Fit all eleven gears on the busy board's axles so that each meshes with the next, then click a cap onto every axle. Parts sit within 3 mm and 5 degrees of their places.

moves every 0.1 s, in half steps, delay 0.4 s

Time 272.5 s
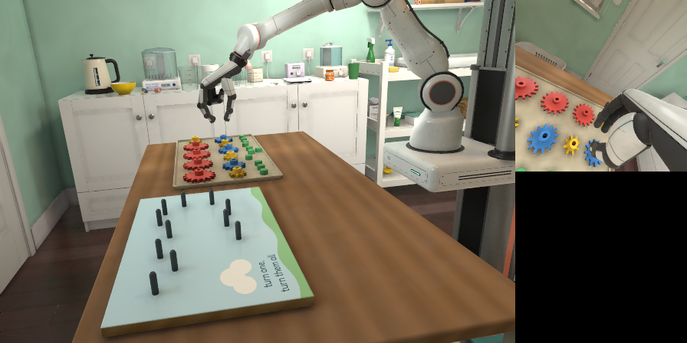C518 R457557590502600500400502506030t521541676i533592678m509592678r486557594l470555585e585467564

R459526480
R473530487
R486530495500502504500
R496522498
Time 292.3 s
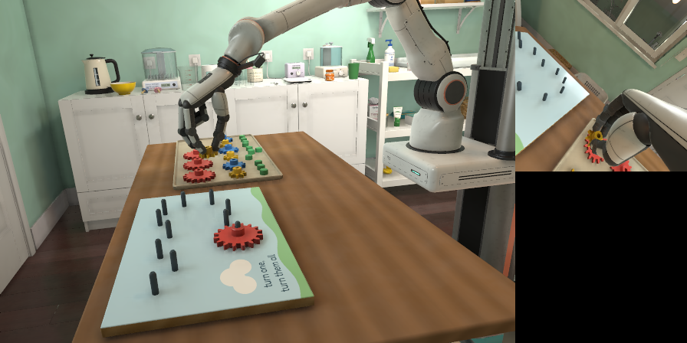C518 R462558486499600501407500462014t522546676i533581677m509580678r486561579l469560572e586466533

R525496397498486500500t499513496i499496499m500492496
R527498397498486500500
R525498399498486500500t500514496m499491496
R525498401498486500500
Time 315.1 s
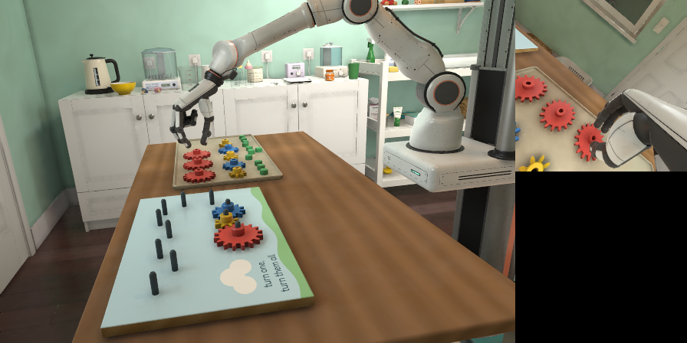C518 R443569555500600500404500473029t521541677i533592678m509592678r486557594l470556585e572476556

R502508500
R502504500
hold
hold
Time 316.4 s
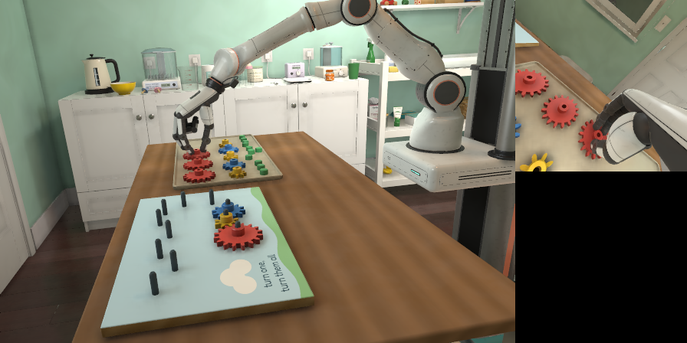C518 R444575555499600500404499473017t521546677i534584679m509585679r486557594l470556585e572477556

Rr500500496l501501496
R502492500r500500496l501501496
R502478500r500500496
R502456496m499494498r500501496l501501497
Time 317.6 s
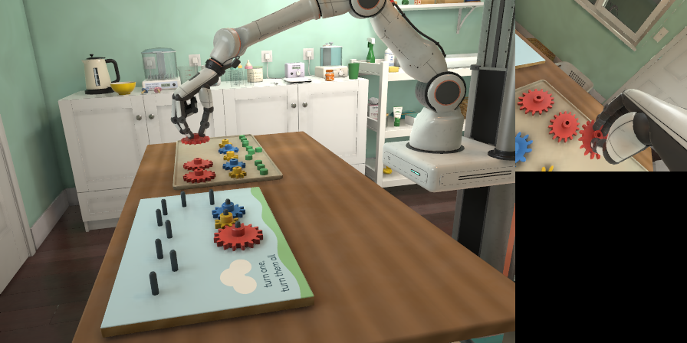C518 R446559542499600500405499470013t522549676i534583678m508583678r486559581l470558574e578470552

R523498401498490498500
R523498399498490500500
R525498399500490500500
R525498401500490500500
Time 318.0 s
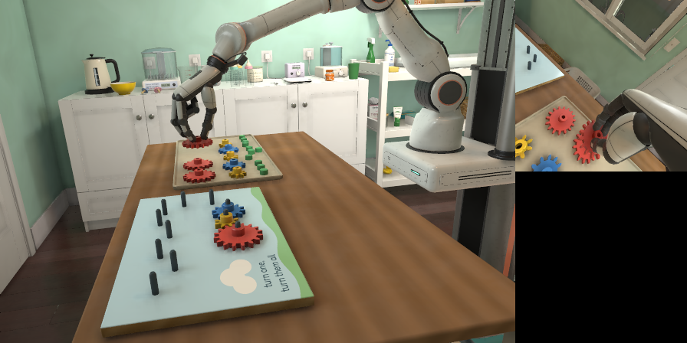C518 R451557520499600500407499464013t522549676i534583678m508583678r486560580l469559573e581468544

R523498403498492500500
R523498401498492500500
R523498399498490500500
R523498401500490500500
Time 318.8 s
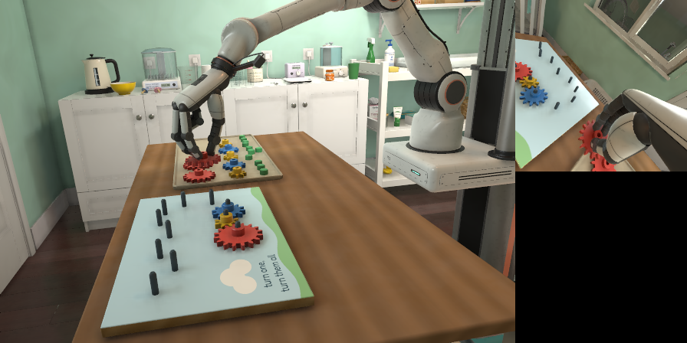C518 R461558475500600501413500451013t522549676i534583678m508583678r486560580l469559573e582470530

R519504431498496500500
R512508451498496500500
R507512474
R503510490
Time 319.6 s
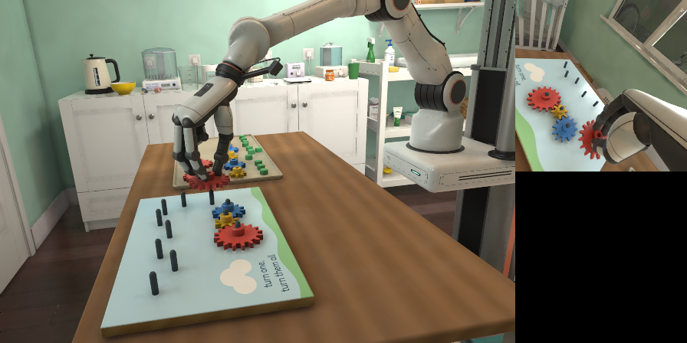C518 R467561446500600500416500445013t522549676i533583678m508583678r485561579l469559572e580476518

R506506504496480502500
R504508504496486500500
R500508504
R500512504
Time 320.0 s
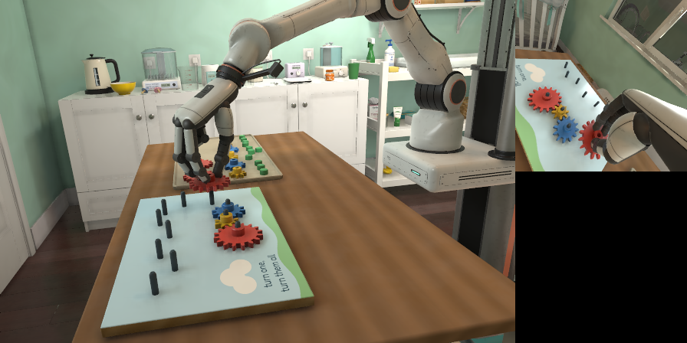C518 R467561446500600500419500442013t522549676i533583678m508583678r485561579l469559572e580475519

R502512504
R502514502
R502518502
R502522502
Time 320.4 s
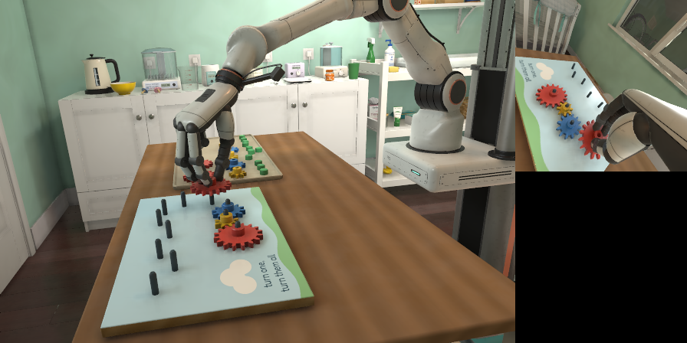C518 R467564446500600498422499437013t522549676i533583678m508583678r485561579l469559572e579476519

R502520502t498514496i499492498m500494497
R502516502
R502510502
R500508502t499509497i499495498m501496498
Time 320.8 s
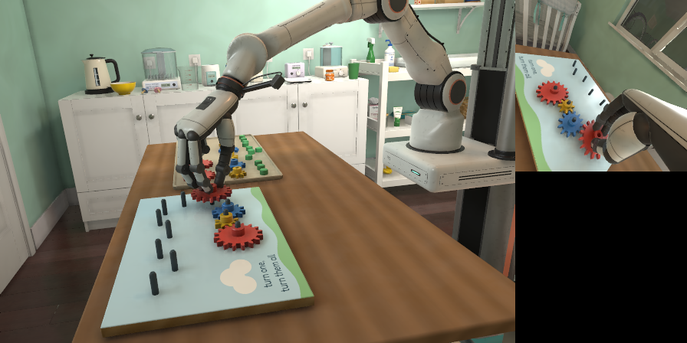C518 R467568446500600498422499437013t522549676i533583678m508583678r485561579l469559572e578477519

R500506502
Rt500509497
hold
hold
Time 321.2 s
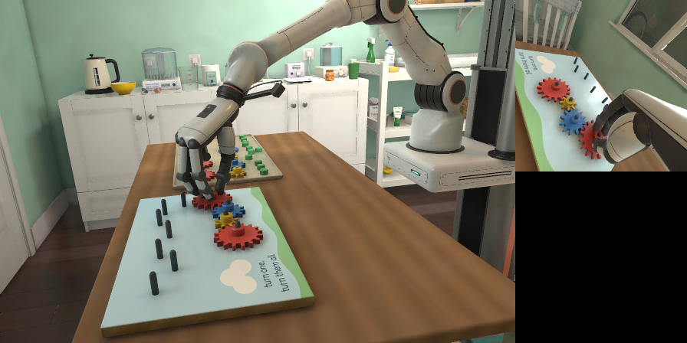C518 R467571446500600498422499437013t520549676i534582678m508584678r485561579l469559572e578478519

Rt500505499i499498499m500498499
Rt500500501i500499500m500499500
Rt500499500i500501500m500501500
Rt500498500i500502500m500502500
R502498502t500498500i500502500m500502500
Rt500497500i500503500m500503500
Rt500493500i500508500m500506500r500498505l501498503
Rt501492500i499507500m500505500l501497505
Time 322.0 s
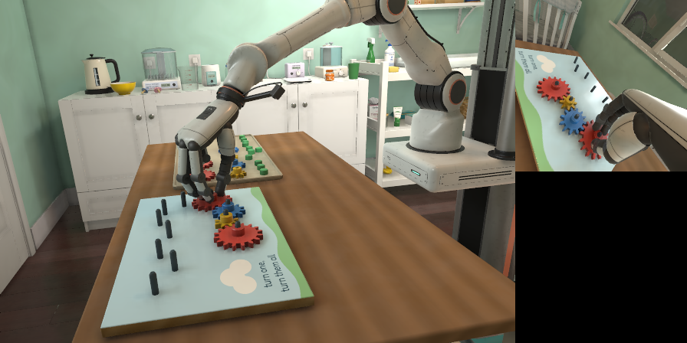C518 R467572446500600498422499437018t520546677i534584678m509586678r485561579l469559572e578478519

Rt501493500r501496506l501497508
Rr500499507
R502490502t501499500r500499506l500500504
R502474502t500502500r500501505l500500502
R501456512500502502500t500503500r500500503l500500503
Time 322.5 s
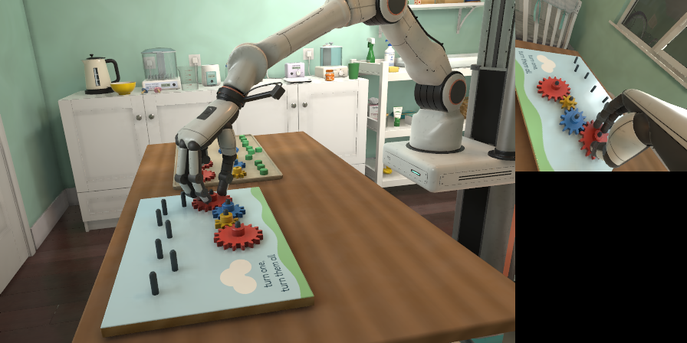C518 R467572446500600498422499437031t521539677i534592678m509592678r486559584l469557576e578478519

R500446534500504502500t500503500r500500503
R499454562500510500500l501500502
R498474586500514498500
R499492602500516498500
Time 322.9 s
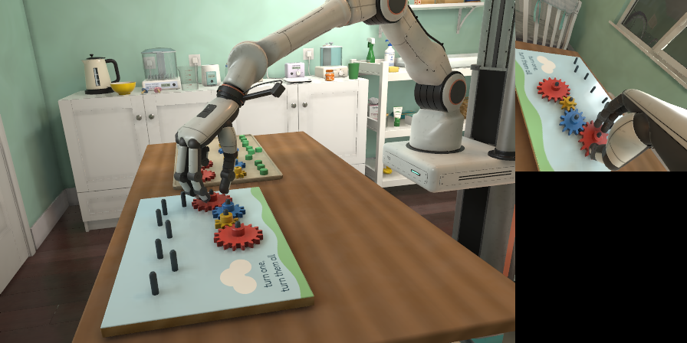C518 R467569447500600498422498437033t521538677i533592678m509592678r486557591l469556582e579476519

R499498606500518498500
R499498606502520500500
R499498606502520500500
R499498606502520498500
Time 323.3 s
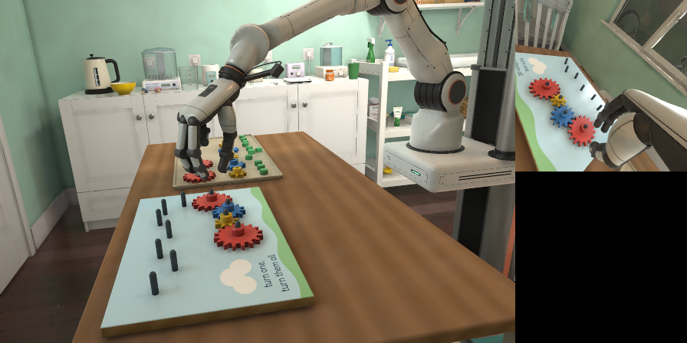C518 R467561461499600498417498444031t522541677i533592678m509592678r486557594l470556584e584469527

R497498608504522498500
R497498608504522500500
R499498606502522500500
R499498606502522498500
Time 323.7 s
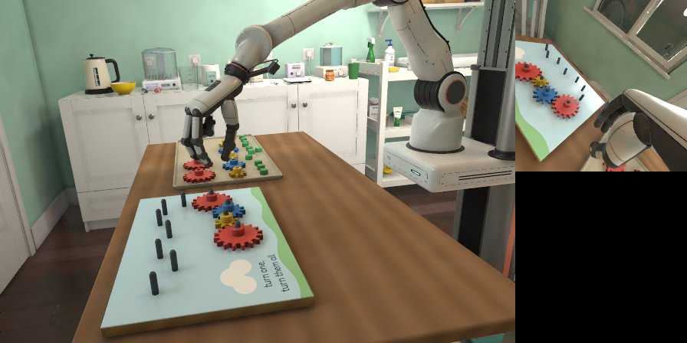C518 R467561484499600497410498457031t522541677i533592678m509592678r486557594l470556584e589464535

R497498606504522498500
R497500606504522500500
R497498606502524500500
R499498606502522500500
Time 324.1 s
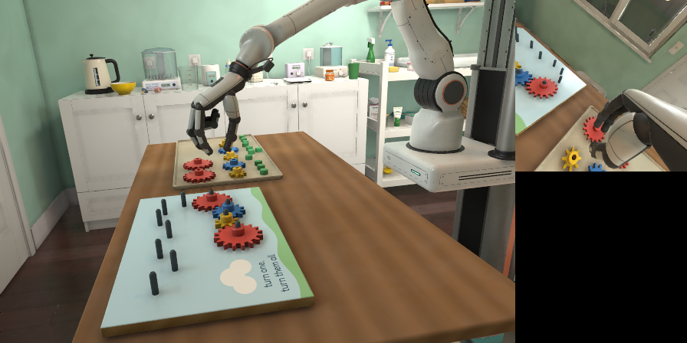C518 R466561507499600498404498473031t522541677i533592678m509592678r486557594l470556584e593461542

R499498606504522500500
R497498606504522500500
R497498606502522498500
R497498606502520498500
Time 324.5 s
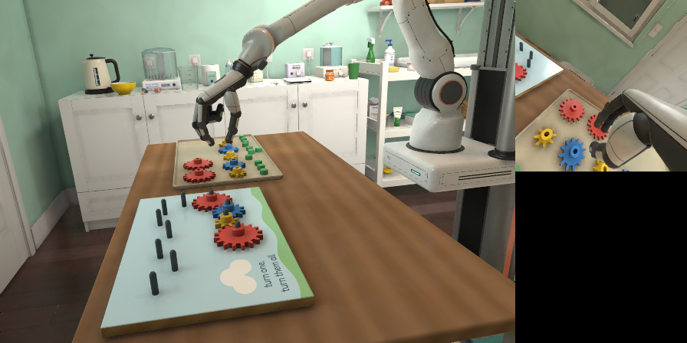C518 R466561530499600498401499490031t522541677i533592678m509592678r486557594l470556584e595459547

R499498606502520500500
R499502604504520500500
R499506600504518500500
R498516586502516500500
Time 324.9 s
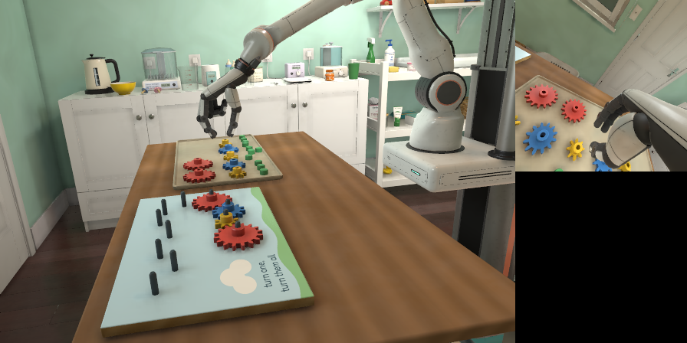C518 R465561554500600498400500506031t522541677i533592678m509592678r486557594l470556584e595459552

R499526566502512500500
R500530540502508500500
R501526518
R500516506504502502500
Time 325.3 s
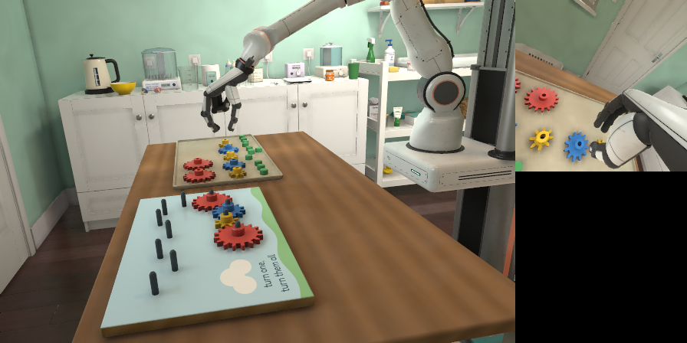C518 R465562576500600499402500520031t522541677i533592678m509592678r486557594l470556584e593461557

hold
R502500498
R502500498500500500500
hold
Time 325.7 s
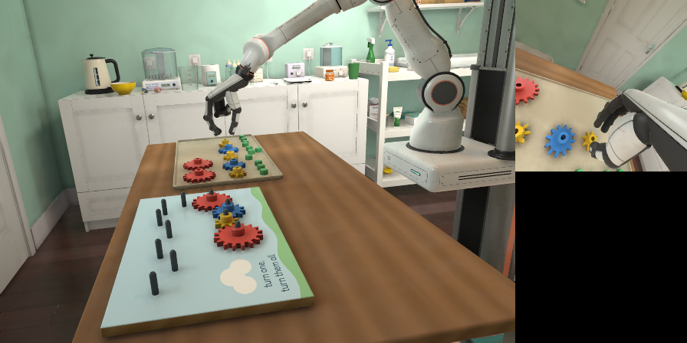C518 R465568584500600499403501525031t522541677i533592678m509592678r486557594l470556584e590462559

R502498500
R502504500
R504520500500500502500
R504528500
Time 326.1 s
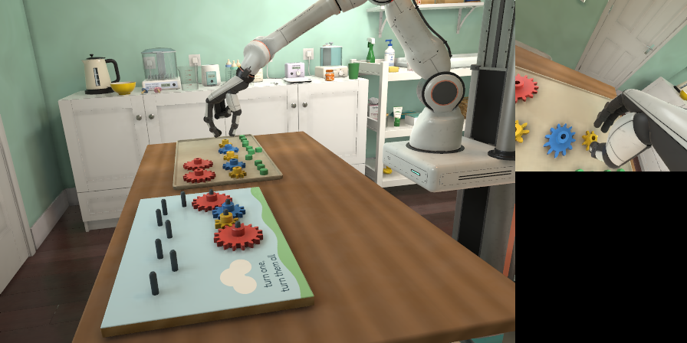C518 R465569584500600500403500526031t522541677i533592678m509592678r486557594l470556584e590463559

R502522500500500502500
R502510500
R502506500
hold
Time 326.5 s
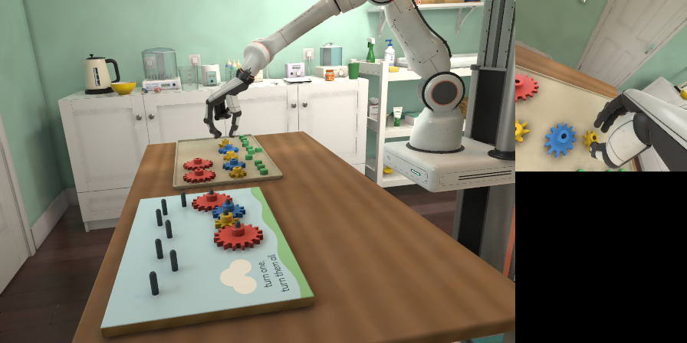C518 R465572584500600500403500526031t522541677i533592678m509592678r486557594l470556584e589463559

R502500500
hold
hold
hold
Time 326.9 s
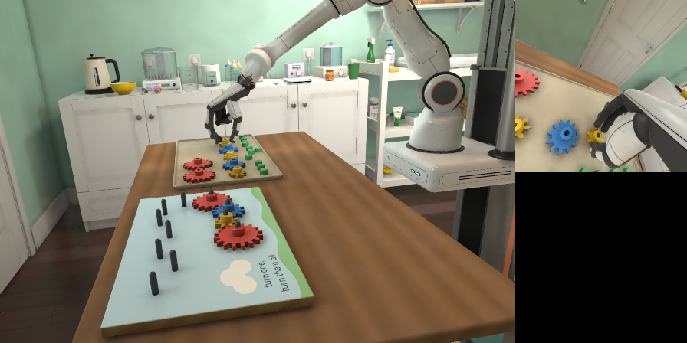C518 R465575584499600500403499526031t522541677i533592678m509592678r486557594l470556584e588464559

hold
R502498498
hold
R504498498
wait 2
R500498500
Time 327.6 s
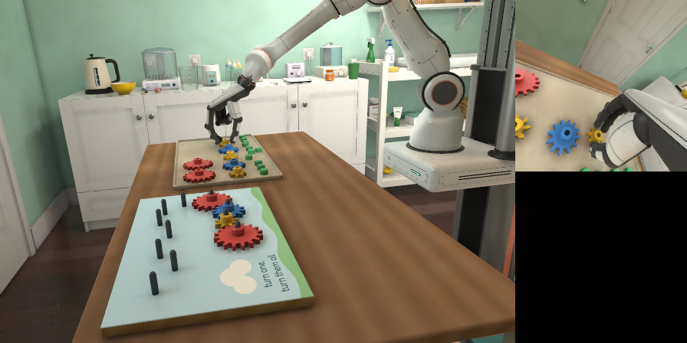C518 R465575583499600500403499526031t522541677i533592678m509592678r486557594l470556584e589464559

Rt500502500i500497500m500497500
Rt500505500i500494500m500495500
Rm500495500
Rt500504500i500494500m500495500
Rt500504500i500494500m500495500
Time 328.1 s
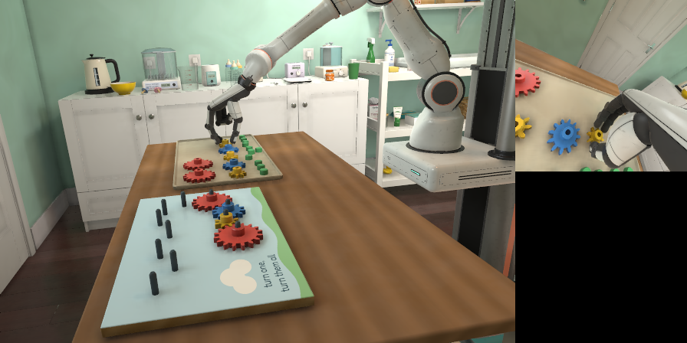C518 R465575583499600500403499526030t522541677i533592678m509592678r486557594l470556584e589463559

Rt500504500i500494500m500494500
Rt500503499i500498499m500498499
Rt500509497i499497498m499497498r500500497l500500498
Rt501515495i499494497m499495496r500500496l501500496
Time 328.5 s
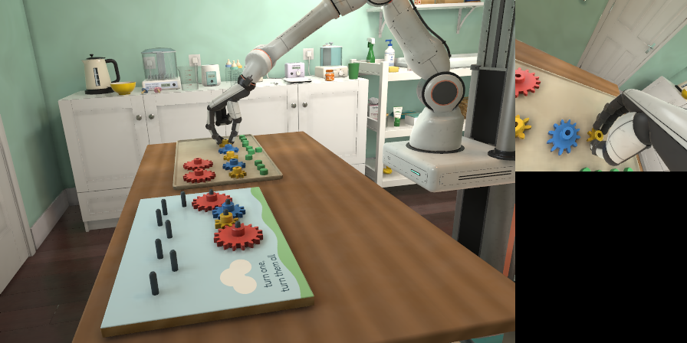C518 R465575583499600500403499526019t522546677i534585679m509586678r486557594l470556584e589463559

Rt500510497i499497499m499495498r500500496
R502496500i499496499m500494498r500500496l501501496
R502482500r500500496l501501496
R502464498r500501496
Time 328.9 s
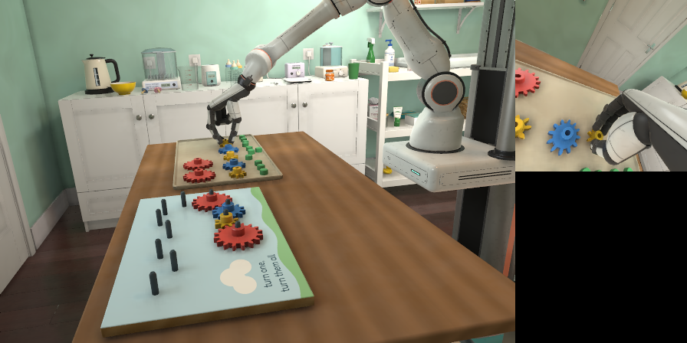C518 R465575583499600500403499526016t522547676i533582678m509585678r486557592l470556583e589463559

R501440488500498500500t500510497r500501496l500501497
R499428474t500509498r500501496l500501497
R495436444500496500500t500510497r499501496l500501497
R494454414500492500500t500512497m500494497r499501497l500501497
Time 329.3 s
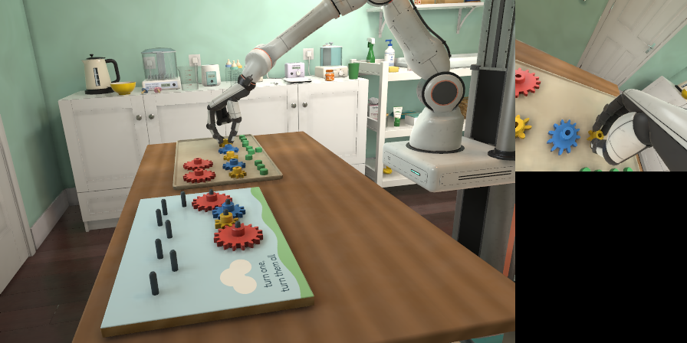C518 R465573583499600500403499526014t522547676i533581677m509585678r486557587l470557578e590463559

R493476398500490498500t500513496i499496499m500493497r499502498
R493488394500492498500t500514496r500502498l500501498
R491498394500492500500
R491498394500490500500r500502499
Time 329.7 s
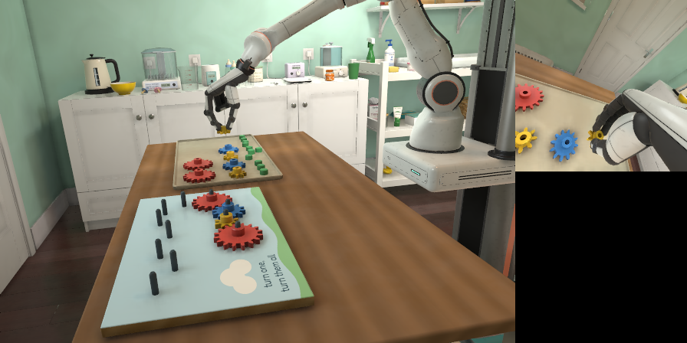C518 R464560574498600500403499523014t522547676i533581677m509585678r486558582l470558574e595460555

R493498394498488500500
R495498394498490500500
R493498394498490500500
R491498394498488500500t499512496
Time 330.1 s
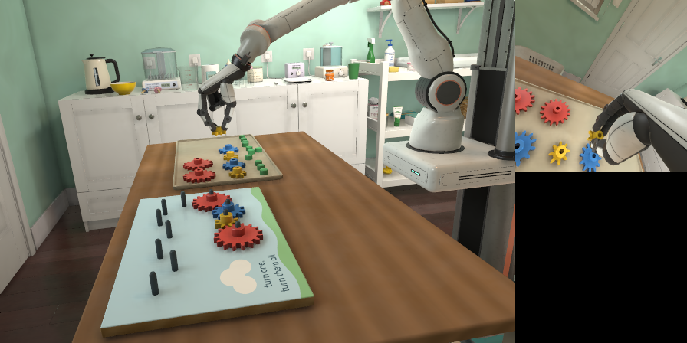C518 R462558551499600501401499517014t522548676i533581678m509585678r486560580l469559572e593460548

R493500394498488500500t499514496
R493498396498490500500t499511497i500497499
R493498396498490500500t499513496i500496499
R493498396498490500500t499514496
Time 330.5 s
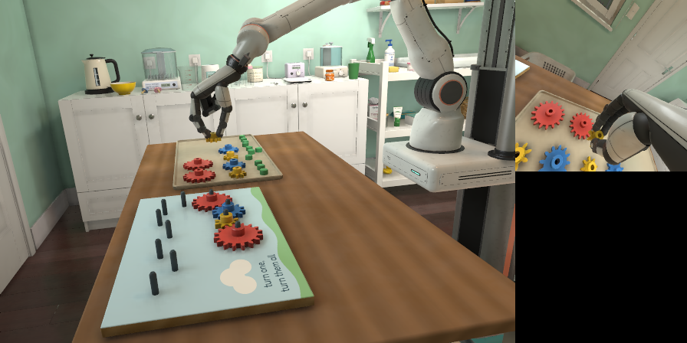C518 R460558528500600501400500509014t522548676i533581678m509585678r486561580l469559572e591462542

R493498394498490502500m499492497
R491498396498488502500t499512496i499497499m499493497
R491498396498488500500t499513496m500492497
R491498396500490500500t499512497m500493497
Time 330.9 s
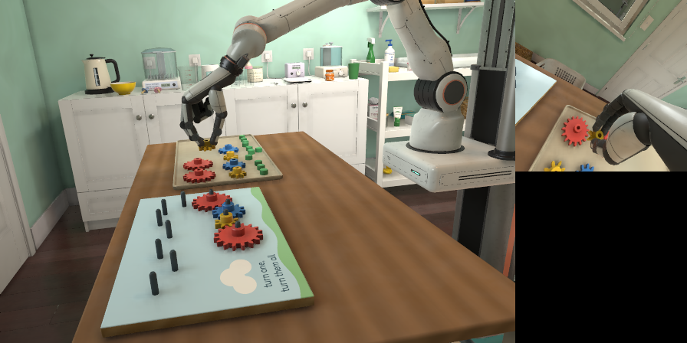C518 R458558504500600501400500501014t522548676i534581678m509585678r486561580l469559572e586466534

R493496394498490500500t499513496m500492497
R493498394498492502500t499511497m500493497
R491498398498492502500t499513496m500492497
R493500402498492500500t499511497m500493497
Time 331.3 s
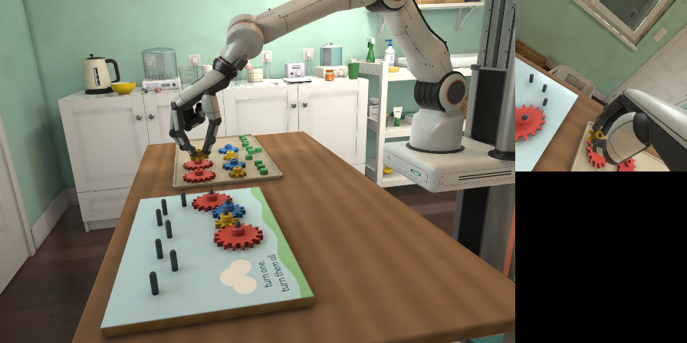C518 R456558481500600501400501493014t522548676i533581678m509585678r486561580l469559572e581472525

R494502418498492500500t499513496m500492497
R495506434498494502500
R496510460
R499512482
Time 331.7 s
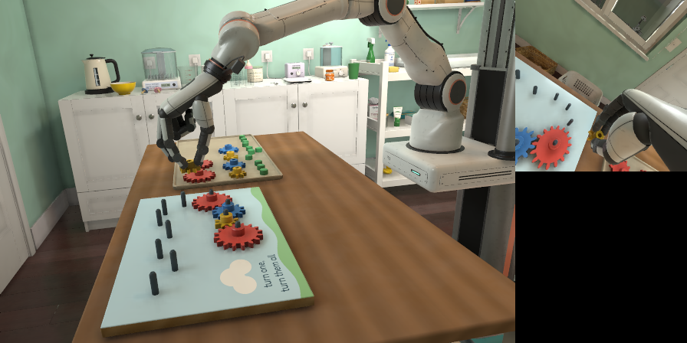C518 R453558458501600501401501486014t522548676i533581678m509585678r486561580l469559572e575483515

R500506498
Rt499509497i500499499m499494497
hold
R500496502
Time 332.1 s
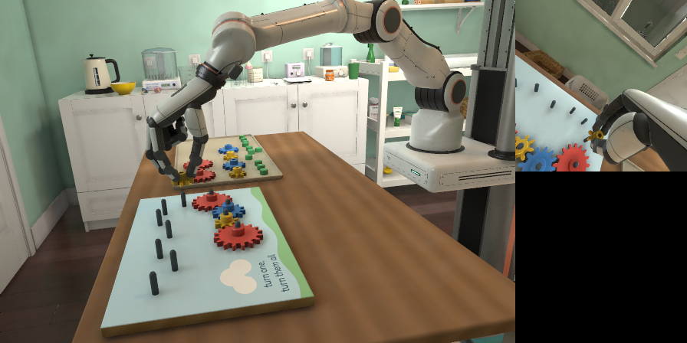C518 R452560445500600501401501483014t521548676i533581678m509585678r486561580l469559572e572490510

hold
R502498502498498500500
R502498502498488500500
R502500504498478502500
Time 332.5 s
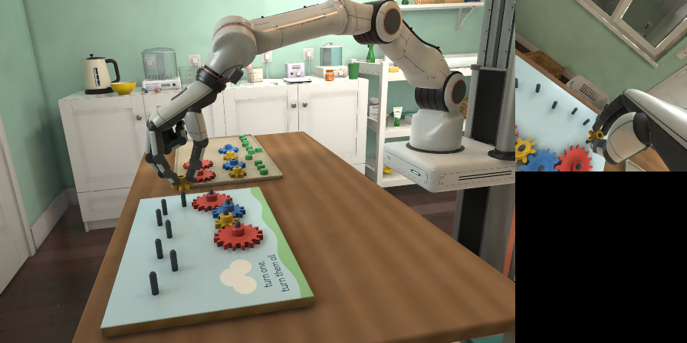C518 R452561445500600500401500483014t521548676i534581677m508585678r486561580l469559572e572489510

R502502504498474502500m500493498
R504502502498474502500t499511497i499497500m500492497
R504500502498474502500t499512496i499497499
R502500504498476500500t499513496i499496499m500491496
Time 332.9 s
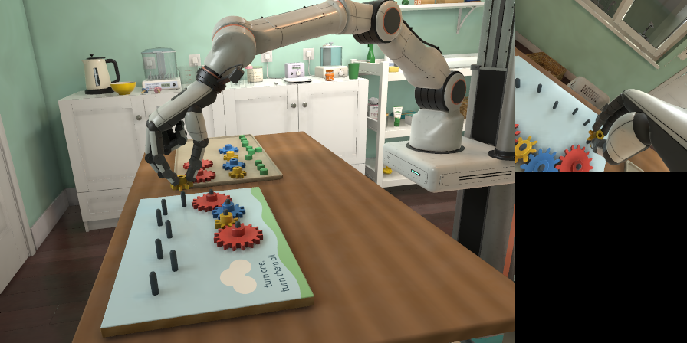C518 R452561445500600500403500477014t522548676i534581677m508585678r486561580l469559572e572488511

R500504504498486500500
R502510502i499497499
R504510502
R502510502498500500500t499508498i500499500m500493497
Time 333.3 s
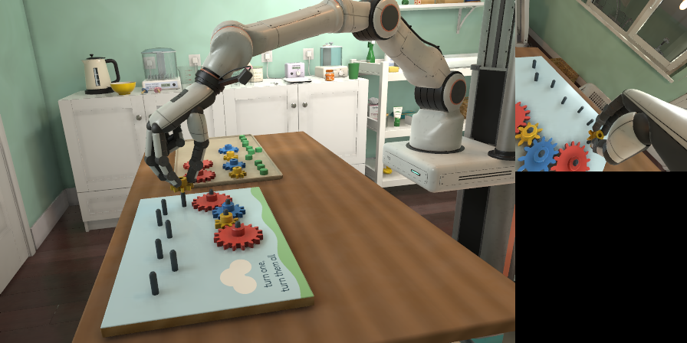C518 R452562445498600500409498458013t521548676i533581677m508585678r486561580l469559572e572487514

R500514502
R502520502
R502520502
R502518502
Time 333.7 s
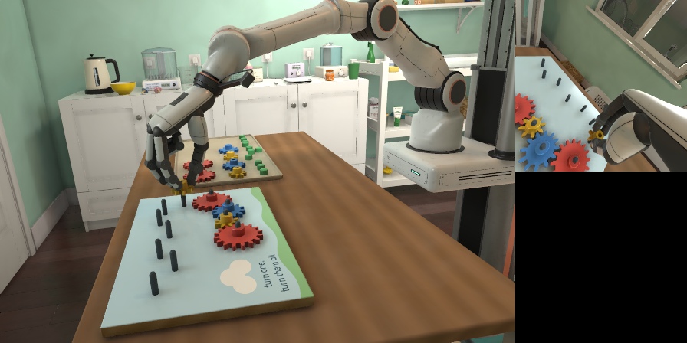C518 R453564445498600499411498455013t521548676i533581677m508585678r486561580l469559572e571487514

R502516502
R500512502
R500508502
R502506502
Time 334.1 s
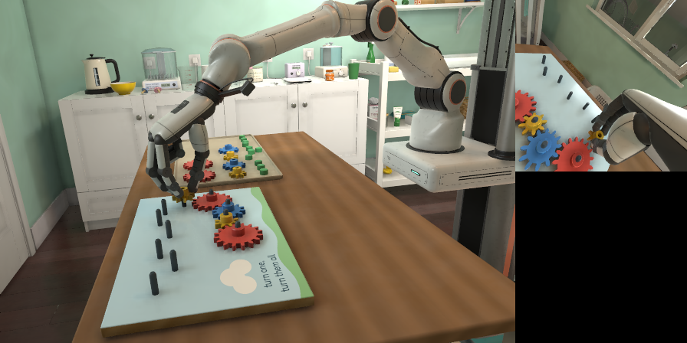C518 R452569445498600498411498455014t521548676i534581678m509585678r486561580l469559572e571488514

hold
hold
hold
hold
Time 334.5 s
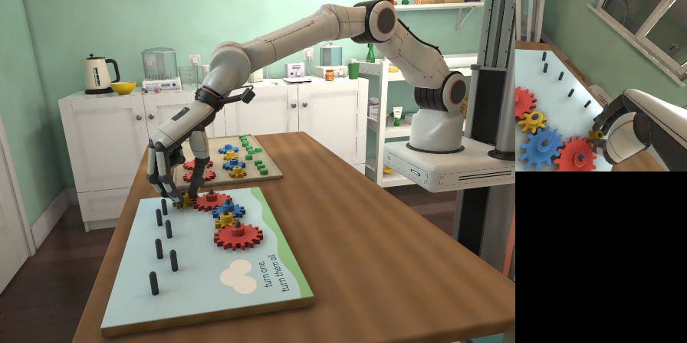C518 R452572445498600498411498455014t521548676i534581678m509585678r486561580l469559572e570489514

hold
R500498504
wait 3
Rt499505499i500499500m500497499
Rt499500500i500499500m500499500
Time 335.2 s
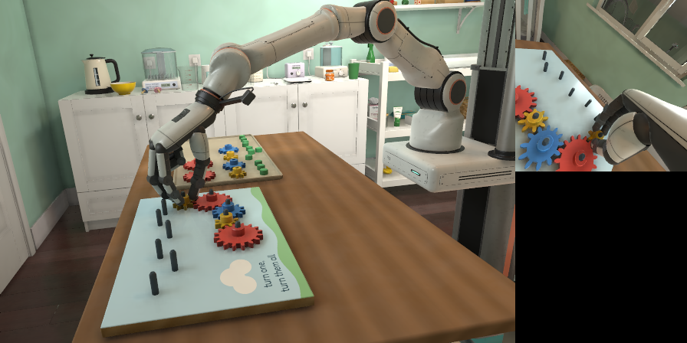C518 R452572445498600498411498455014t521548676i534581678m509585678r486561580l469559572e570489514

Rt500499500i500501500m500501500
Rt500498500i500502500m500502500
R502498502t500498500i500503500
Rt500497500i500504500m500503500
Rt500493500i500510500m500505500r500497504l501498505
Rt500492500i500508500r500496505l500498505
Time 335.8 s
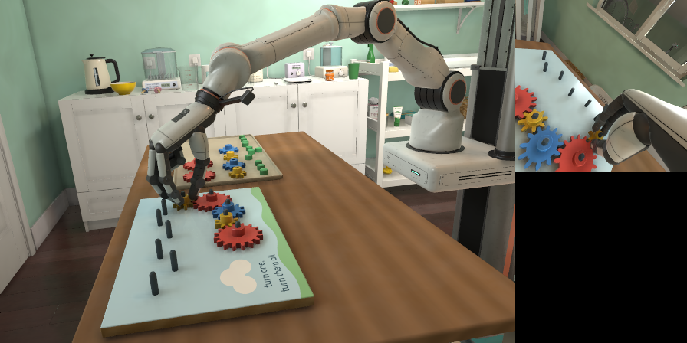C518 R452572445498600498411498455016t521547676i534582678m509586678r486561580l469559572e570489514

Rt500492500r500498508l501498508
Rt501492501r500499505l501498506
R502492502l500500504
R502482502r500500503l500500502
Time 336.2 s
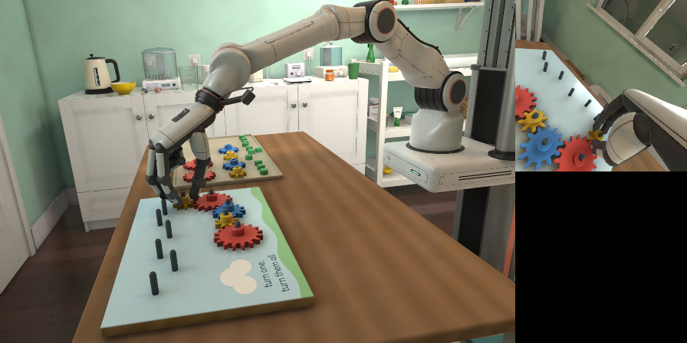C518 R452572445498600498411498455025t521544676i534589678m509591678r486559582l469558575e570489514

R500468502t500502500r500500503l500500503
R500454502t500505500r500500503l501500502
R500450502r500500503l501500502
R502456502l501499501
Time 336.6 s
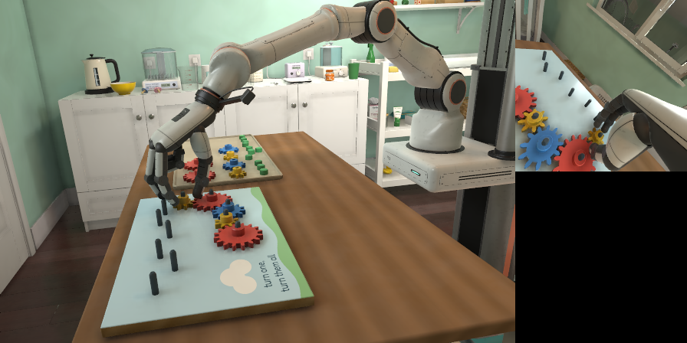C518 R452571445499600498411498455035t522536677i534592678m509592678r486557588l469556581e570488514

R502470502r500500502
R502486502
hold
hold
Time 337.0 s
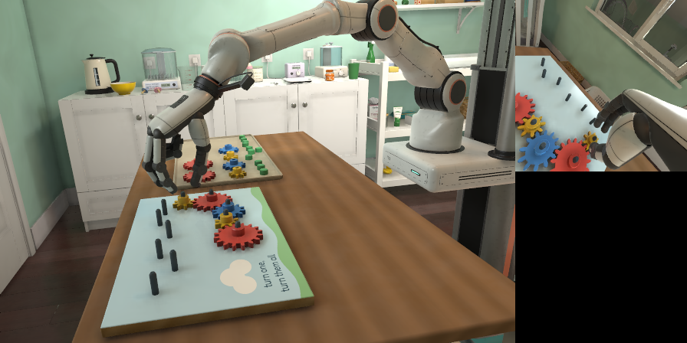C518 R452563445498600498411498455031t522540677i534592678m509592678r486557592l470556584e571487514

B500503500
B501511500
B501522500
B502534500
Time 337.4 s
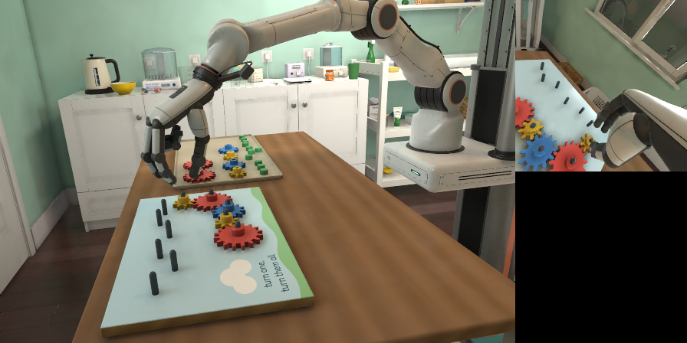C518 R452560445498600498411498455031t522540677i534592678m509592678r486557594l470555585e572487514

B503544500
B503553500
B503558500
B504562500
